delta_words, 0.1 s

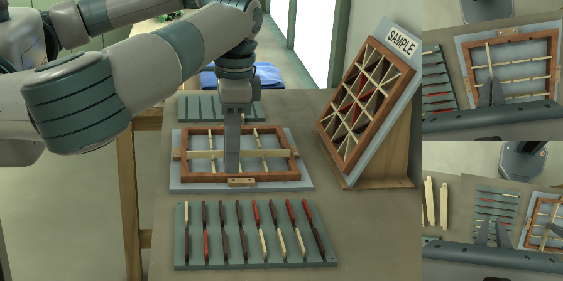R 38 446 839, 0 100 0, -4 0 100, 18. L 49 556 1112, 0 100 0, -5 0 100, 5. Camera 602, 0 43 90, 100 0 0

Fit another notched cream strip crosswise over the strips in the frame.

R right 0 tipaway 0 L down 3 near 1 tipaway 0 close 5
